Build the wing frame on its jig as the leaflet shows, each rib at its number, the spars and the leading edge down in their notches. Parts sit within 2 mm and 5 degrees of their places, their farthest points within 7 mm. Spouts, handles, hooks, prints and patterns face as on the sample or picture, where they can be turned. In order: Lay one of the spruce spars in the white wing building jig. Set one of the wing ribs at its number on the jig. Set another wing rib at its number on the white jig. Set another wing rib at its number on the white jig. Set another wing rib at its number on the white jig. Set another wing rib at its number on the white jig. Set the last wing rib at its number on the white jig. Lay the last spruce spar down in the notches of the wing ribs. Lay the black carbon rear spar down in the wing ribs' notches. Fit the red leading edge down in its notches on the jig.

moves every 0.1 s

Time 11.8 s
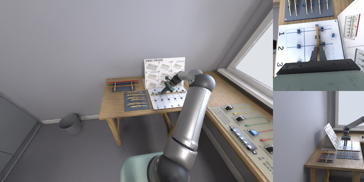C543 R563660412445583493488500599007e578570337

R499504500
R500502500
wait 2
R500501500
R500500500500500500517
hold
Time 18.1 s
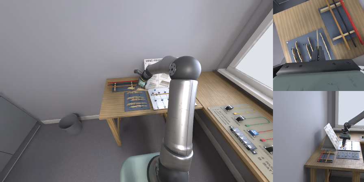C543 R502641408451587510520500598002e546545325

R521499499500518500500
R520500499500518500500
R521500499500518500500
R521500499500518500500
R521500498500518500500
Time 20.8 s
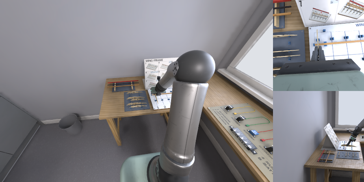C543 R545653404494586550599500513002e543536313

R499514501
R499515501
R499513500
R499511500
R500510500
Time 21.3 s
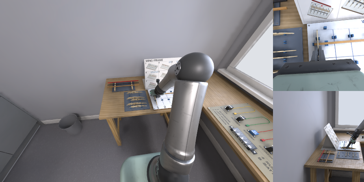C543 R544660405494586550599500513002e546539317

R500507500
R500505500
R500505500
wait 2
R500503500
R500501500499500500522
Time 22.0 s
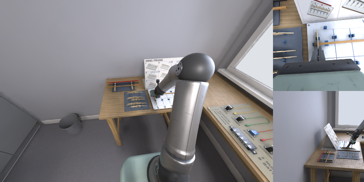C543 R545660405494586550599500513002e548540318

R500500500
hold
hold
hold
hold
R500498500
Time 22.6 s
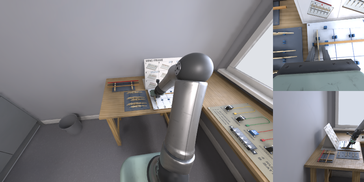C543 R544660405494587550599500513024e547540318

R500494500
R500487500
R499480500500499500500
R499476499500496500500
R497477498500492500500
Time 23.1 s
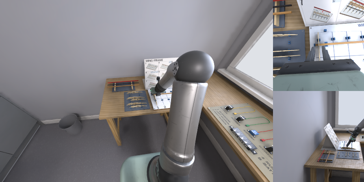C543 R544652405492587550599500516024e543536313

R494481497500488500500
R489485496500485500500
R486492494500483499500
R484498492500481499500e513499497
R483501491499481500500e514501499
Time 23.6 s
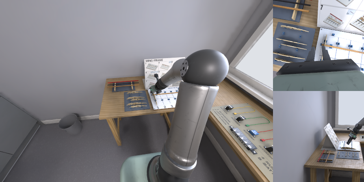C543 R538646402479587545590499544024e547534308

R484501491499482500500
R483501491500482500500
R484501491500482500500
R484501492499482500500
R484501491499482500500
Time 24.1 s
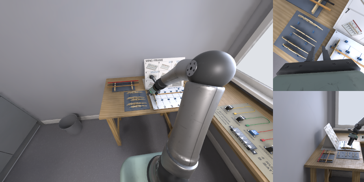C543 R529646397466587535570499572024e551535309

R484501491500481500500
R484501491500482500500
R484501491499482499500
R484501490499482499500
R485501490500482500500
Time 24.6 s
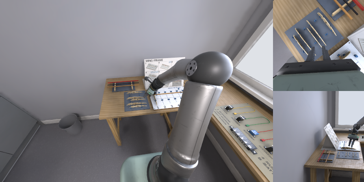C543 R520647391457588520540499592024e552536311

R485501491500482500500
R485501491499482500500
R484501490499482500500
R482502489500482500500
R480505487500482500500
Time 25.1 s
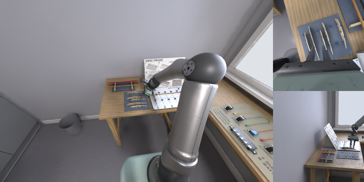C543 R511647386453588504506499600024e552538315

R479507487500485499500
R480508489500489499500
R485506492500493500500
R493503496
R498501498
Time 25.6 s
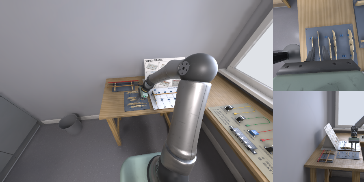C543 R502651381454588495488499599024e550540318

hold
R500500500
hold
hold
R499502501499499500500
R498506501e504504506
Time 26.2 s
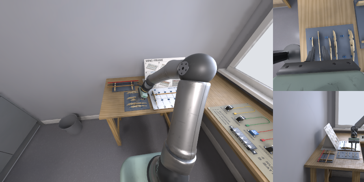C543 R502651381454588494487500599024e550540318

R496512501
R495517501
R494520501
R495519500
R497513499
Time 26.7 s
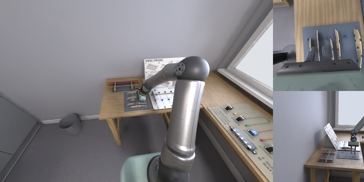C543 R499661381454588494487500599024e551545324

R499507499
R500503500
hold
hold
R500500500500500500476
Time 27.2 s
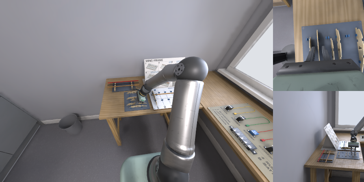C543 R499662381454588494487500599024e551546326

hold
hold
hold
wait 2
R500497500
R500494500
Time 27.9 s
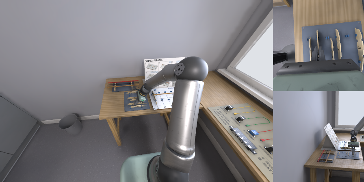C543 R499661381454588494487500599002e551546325

R499486500
R500479500
R501473500500504500500
R502470502500508501500
R506470504500513501500
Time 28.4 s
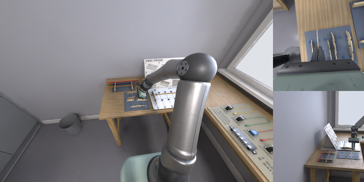C543 R500648382453588498496500600002e549539317

R511473507500516500500
R517482509500518500500
R522492511500518500500
R526498511500518500500
R527500511500518500500
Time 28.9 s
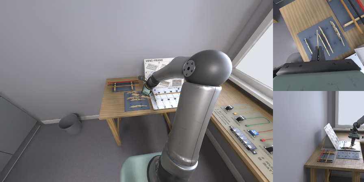C543 R511641387455588514530500595002e548534308

R526500512500518500500
R526500512500519499500
R526500512500519499500
R527500511500518500500
R527500511500518500500
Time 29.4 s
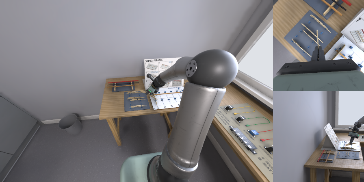C543 R526641393463588529561500579002e549533306

R527500511500518500500
R527500511500518500500
R527500511500518499500e503500499
R527500511501518499500e502500500
R528500511501519500500
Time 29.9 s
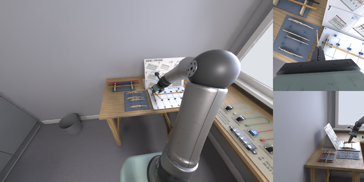C543 R541641400475588540585500553002e550533305

R527500511500519500500
R527501511500518500500
R528507510500518500500
R527515509500517500500
R522520508500514499500
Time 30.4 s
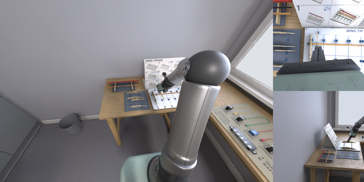C543 R556646405490588546598500522002e549535309

R517521506500511499500
R510515504500507500500
R505508502500503500500
R502503500
hold
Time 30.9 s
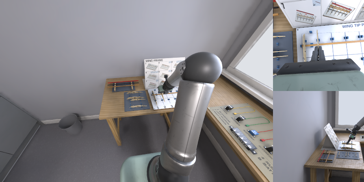C543 R560651407494588547599500513002e549538315

R500500500
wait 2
R500502500
R500505500
R500511500
R500515501
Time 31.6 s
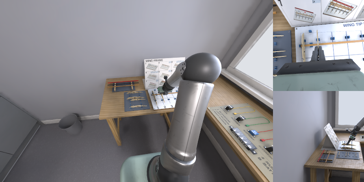C543 R560655407494588547599500513002e550539316

R500515501
R500513500
R499511499
R500510500
R500508500
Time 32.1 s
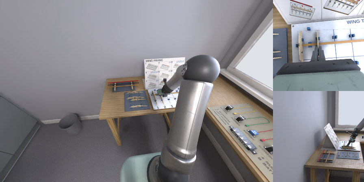C543 R560661407494588547599500513002e554542320

R500506500
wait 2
R500503500
R500501500500500500522
R500500500
hold
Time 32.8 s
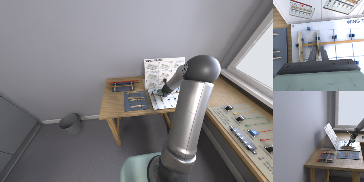C543 R560661407494588547599500513024e554542319

hold
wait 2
R500497500
R500494500
R500487500
R499481500
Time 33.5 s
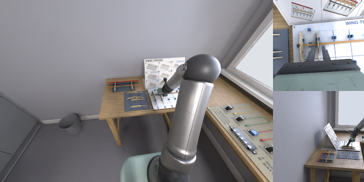C543 R560658407494588547599500513024e552540318

R498477499500496500500
R496477499499492500491
R492480499500488500500
R484485499500484500500e509497491
R480492499500483501500e510500495
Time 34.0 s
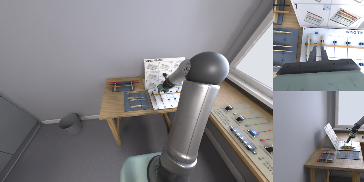C543 R556646406486588545595500531015e552537312

R477498498500482501500e508502500
R475501497500481500500
R476501497500482500500
R476501498500482501500
R476501497500482501500
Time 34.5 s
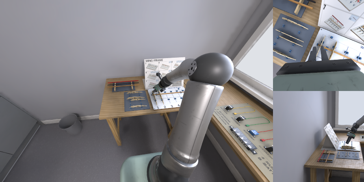C543 R543646405471588537579500561015e555538313

R476501497501482500500
R476500497501481500500
R477500497500481501500
R477501496500482501500
R476501496500482500500
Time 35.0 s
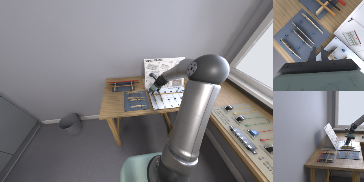C543 R529646403459587525552500585015e556540316

R476501496500482500500
R476501497500482500500
R477501497500482500500
R477501496500482501500
R477501495500482501500e502509512
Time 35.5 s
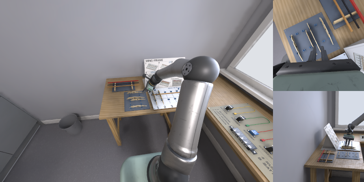C543 R516647401452587510520500598015e555544322

R475502496500482500500
R473505496500483500500
R473507496500485500500
R476508497500488501500
R484506498500493501500
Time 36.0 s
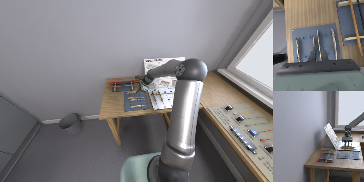C543 R502650399451587495490500599015e553549329

R492503499500497500500
R497501499
hold
hold
hold
hold
